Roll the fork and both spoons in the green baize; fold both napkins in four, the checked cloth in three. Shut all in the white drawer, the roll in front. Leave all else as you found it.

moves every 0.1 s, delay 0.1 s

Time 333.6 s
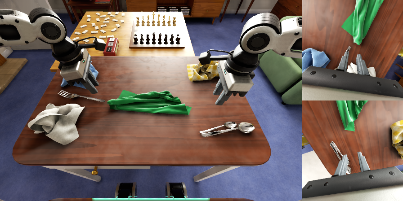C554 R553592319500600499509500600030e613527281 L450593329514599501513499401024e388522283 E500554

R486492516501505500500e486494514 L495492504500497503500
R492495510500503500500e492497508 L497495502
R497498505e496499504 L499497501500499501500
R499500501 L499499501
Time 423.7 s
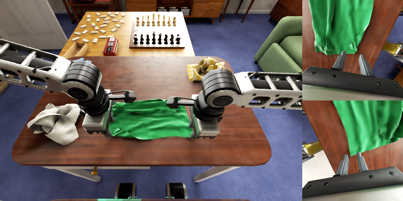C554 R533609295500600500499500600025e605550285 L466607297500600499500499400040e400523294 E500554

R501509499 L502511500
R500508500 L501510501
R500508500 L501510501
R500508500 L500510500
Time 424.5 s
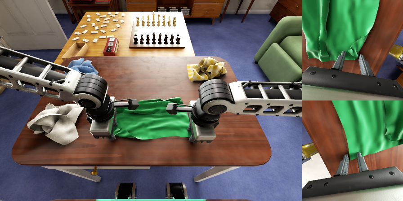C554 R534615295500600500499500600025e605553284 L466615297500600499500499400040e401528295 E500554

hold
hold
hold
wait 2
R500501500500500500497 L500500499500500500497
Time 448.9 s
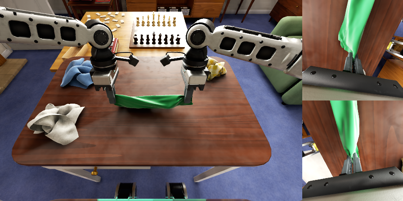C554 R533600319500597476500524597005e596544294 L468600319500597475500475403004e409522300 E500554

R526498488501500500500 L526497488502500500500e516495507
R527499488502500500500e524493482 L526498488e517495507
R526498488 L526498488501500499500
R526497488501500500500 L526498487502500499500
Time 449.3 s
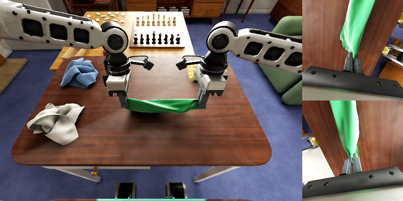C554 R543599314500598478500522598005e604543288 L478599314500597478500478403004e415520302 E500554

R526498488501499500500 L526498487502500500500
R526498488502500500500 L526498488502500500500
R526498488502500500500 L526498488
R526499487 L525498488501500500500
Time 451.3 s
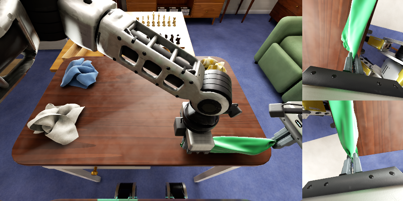C554 R589602282500600492500508600005e629526231 L525602281500600492501492400004e461521306 E500554

R502511509499500500500 L501511508
R501509510 L500509511499500500500
R500508511499500500500 L500508512
R500508512 L500508512
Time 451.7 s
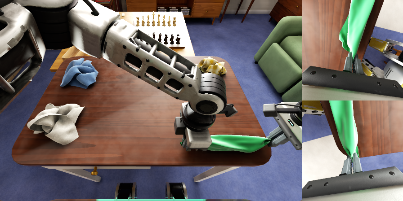C554 R590606285500600491499509600005e629528235 L525606285501600491501491400004e461524306 E500554

R500507512 L500508512499500500500
R500507512 L500507512
R500506512499500500500 L500506512
R500505512 L500506511
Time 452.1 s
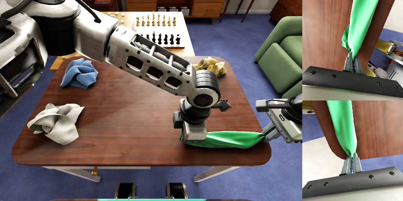C554 R590610291500600490499510600005e629531240 L526610290500599489501489401004e460527307 E500554

R499505511500500500500 L500505511
R500504511 L500504511
R500504511 L500504510
R500504510 L500504510
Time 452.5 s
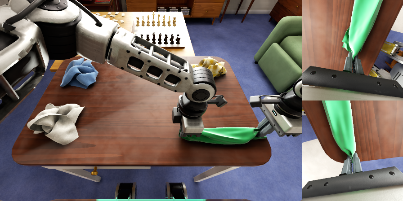C554 R590612296500599489500511599005e628534246 L526612295500599489500489401004e459529307 E500554

R500503509 L499504510e500500500
R500503509 L499503509
R500502507 L500502506
R500501504 L501502504
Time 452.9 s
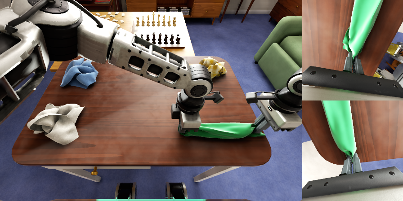C554 R590614300500599489500511599005e627535249 L525613299500599489500489401004e459530307 E500554

hold
hold
L500500500
hold
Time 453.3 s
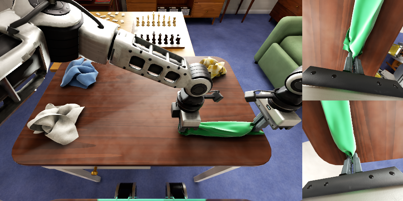C554 R590614301500599489499511599005e627536250 L526614300500599489501489401004e459530307 E500554

hold
hold
hold
hold
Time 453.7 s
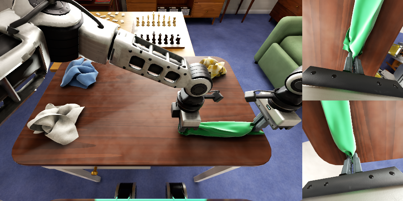C554 R590614301500599489499511599005e627536249 L526614300500599489501489401004e459530307 E500554

hold
hold
hold
R500500500500500500521 L500500500500500500522
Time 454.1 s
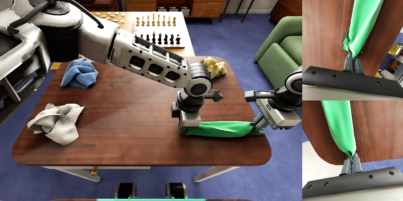C554 R590614301500599489500511599005e627536249 L526614300500599489501489401004e459530307 E500554

L500499500
R500499500 L500498500
L500498500
hold
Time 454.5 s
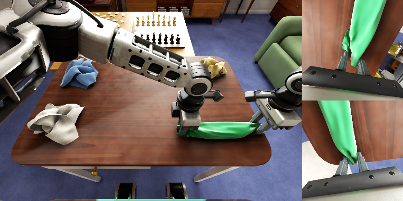C554 R590613301500599489500511599026e627536249 L526613300500599489501489401026e459530307 E500554

hold
hold
hold
R500497500 L499497500
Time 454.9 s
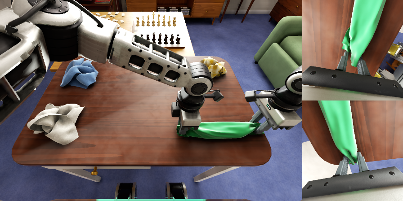C554 R590613301500599489500511599026e627536249 L526613300500599489501489401026e459529307 E500554

R501494501 L499494500
R501489501501500500500 L498490501501500500500
R501486501502500500500 L498486501
R501483500 L497483501502500500500
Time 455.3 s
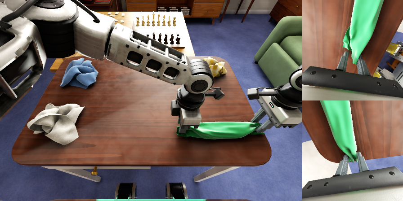C554 R590610301500600491499509600026e628535249 L525610300500600490500490400026e458528307 E500554

R501482501501500500500 L496482501
R502482502502500500500 L490480503502499500500
R502482502503500500500 L484479504502498500500e482481501
R502483503503500500500 L476478506503497500500e477478500
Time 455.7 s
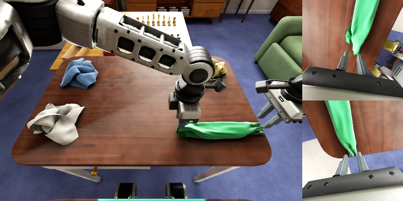C554 R591601302500600494499506600026e628532245 L521600301501600494502494400026e452520307 E500554

R503484504503500500500 L470477507503497501500e470478499
R503485504503500500500 L466478508503496501500e467479497
R502487504503500500500 L464479509503494500500
R502490503502500500500 L460483508502493500500
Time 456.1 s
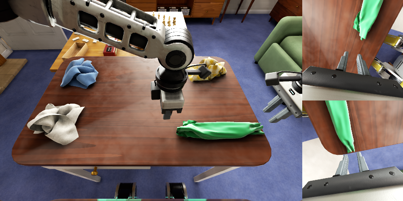C554 R592595303500600498499502600026e629531243 L508592304501600498507498400026e442513307 E500554

R501492503 L456487508501492501500
R501495502 L453492508500490501500
R500497501 L452495507500488500500e455493484
R500498501 L451496507500488500500
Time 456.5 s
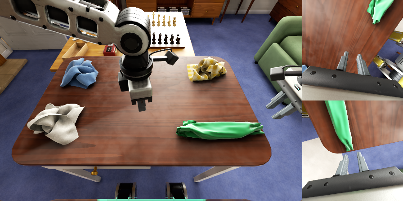C554 R593592304500600499499501600026e629530243 L489587308501600500521499402026e423508303 E500554

R500498501501500500500 L451496507500489501500
R500498502 L451496507500489501500
R500497501 L452496506499488501500
R500497501 L455496506499489500500e466501473
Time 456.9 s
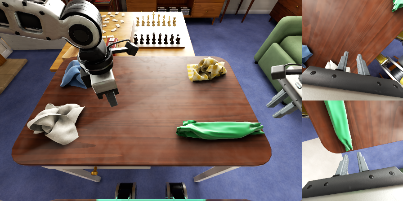C554 R592591305500600500499500600026e629530243 L468585311501600500538500407026e403508293 E500554

R500498501 L460496506500490500500
R500499501 L470497505500493501500
L481499503500496501500
L491499501
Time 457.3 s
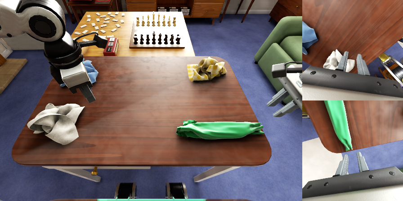C554 R592591305500600500500500600026e629530243 L452583313501600500550499413026e390509281 E500554

hold
hold
hold
R497499501500502501508 L499501499500497500503
R494497501501504502500 L498502497500494500500
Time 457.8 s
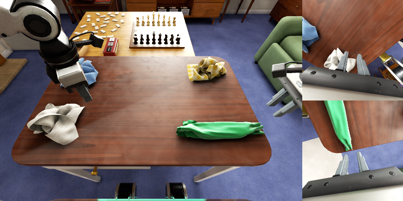C554 R592591305500600500500500600027e629530243 L451583313500600500550500414026e389509281 E500554

R488494502502508503500 L496505493500491500500
R484492504503511505500 L493506490500487500500
R480491505503513506500 L492507489500484500500
R478491505503514506500 L492507488500483500500
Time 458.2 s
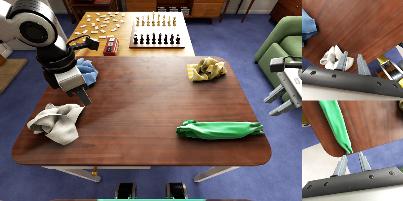C554 R587588306494600504513497599034e629530244 L449585310500600500564500423029e386511278 E500554

R478490505504515506500 L491508487500482500500
R479490505504515507500 L491508487500482500500e491503489
R479490505503514507500 L491508487499482500500e493501490
R478490506503514507500 L491507488499483500500e492505489
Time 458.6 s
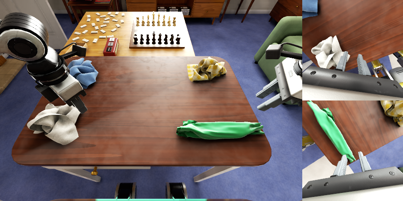C554 R579584308488599510533494594034e629530245 L446588305501600500580500440029e383513274 E500554

R477491507503513509500 L492508489500484500500e491512489
R476491508503512511500 L493509490500485500500e491515490
R477492509502511513500 L493510492500486500500
R476493510501510515500 L493511494500487500500
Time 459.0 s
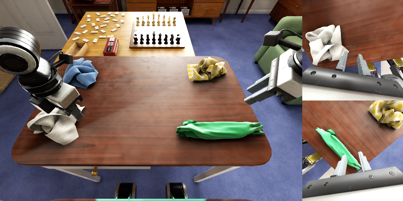C554 R569580311478596518551496586034e628530247 L442592300501600500592499461029e379516270 E500554

R476494510501509516500 L494511494500488500500
R476493511502509516500e501498502 L494511494500488500500
R476492511502509515500 L494511494500488501500
R476492511501509515500 L494510494500489500500
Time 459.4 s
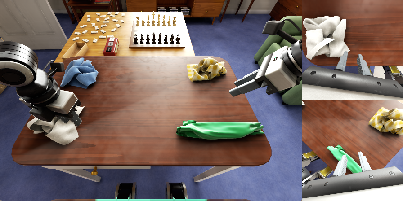C554 R558577316460588524563508577034e628531248 L439596297501600500598499480029e377520266 E500554

R478494510501509515500 L495510494500490500500e495512492
R481494509501508513500 L495509495500490500500
R486495506501505509500 L496507496500492500500
R491497504501503506500 L498504498500495500500
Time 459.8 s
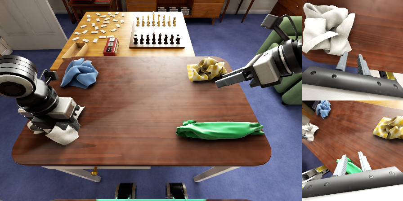C554 R549574320446578532570521569034e628531250 L437601295500600500600500496029e375524263 E500554

R496499502501502503500
R499500500
L500500500
hold
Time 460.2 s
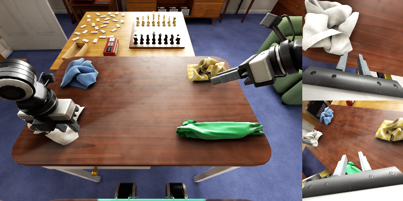C554 R546573321443574534571524567034e628532250 L436602294500600500600500500029e375524263 E500554

hold
L499503500500502500500
L498506499500504500500
L497511499500507500500
L496514500500510500500
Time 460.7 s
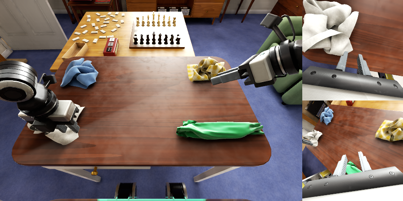C554 R546573321443574534571524567034e628532250 L436603294500600500600500497029e375525263 E500554

L496516499500511500500e499510499
L496516499500510500500e498510499
L497514499500506500500
L498511500500503500500
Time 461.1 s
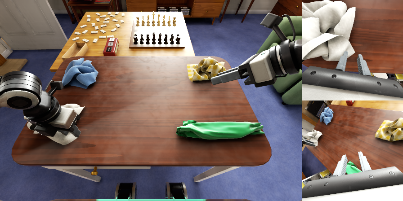C554 R546573321443574534571524567034e628532250 L434611294500600500598500481029e375528263 E500554

L500510500
L500509500
L500507500
L500505500
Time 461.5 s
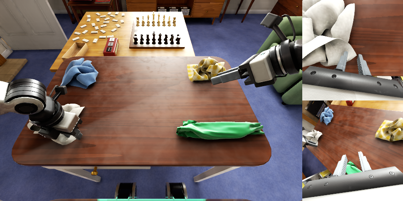C554 R546573321443574534571524567034e628532250 L434615294500600500598500480029e375530264 E500554

L500502500500500500497
L500502499500500500508
hold
hold
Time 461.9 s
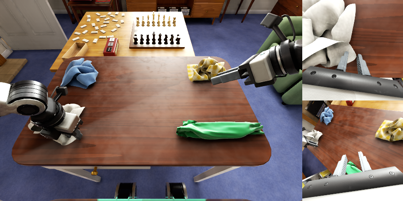C554 R546573321443574534571524567034e628532250 L434615294500600500598500480027e376530264 E500554

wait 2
L500502500499500499497
hold
L500502499500500500497
hold
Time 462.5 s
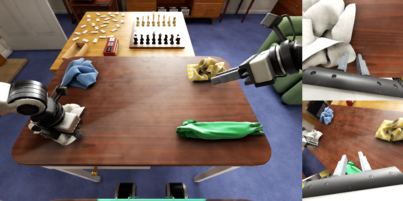C554 R546573321443574534571524567034e628532250 L434615294500600500598500480022e375530264 E500554

L500502499499500499497
hold
L500502499499500499497
hold
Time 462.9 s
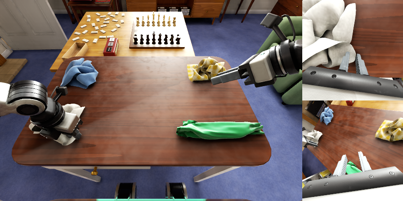C554 R546573321443574534571524567034e628532250 L434615294500600500598500479016e375530264 E500554

L501502499500500500497
hold
L501502499499500500497
L500502499
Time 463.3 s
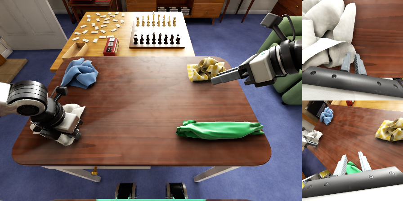C554 R546573321443574534571524567034e628532250 L434615294500600500598500479014e375530264 E500554

L500502499499500499497
hold
L500502499500500499497
hold
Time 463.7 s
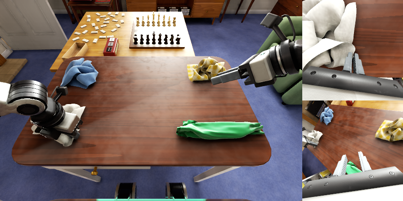C554 R546573321443574534571524567034e628532250 L434615294500600500598500479002e375530264 E500554

hold
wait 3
L500500500
L499497501
L498491503
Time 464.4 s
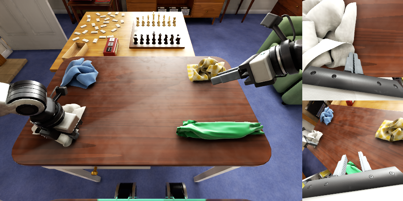C554 R546573321443574534571524567034e628532250 L434615294501600500598499479002e375530263 E500554

L498486504
L497479506
L497474508
L498468510502500501500
